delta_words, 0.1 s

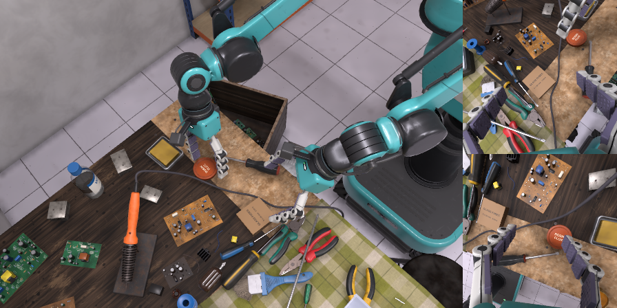R -123 885 445, 3 96 -29, -73 22 65, 83. L 20 859 353, -64 77 -3, -4 0 100, 116. Camera 987, -7 88 47, 100 8 0

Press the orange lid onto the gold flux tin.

R left 11 down 20 away 24 tipaway 4 ccw 9 tipleft 6 L right 0 tipaway 0 close 1
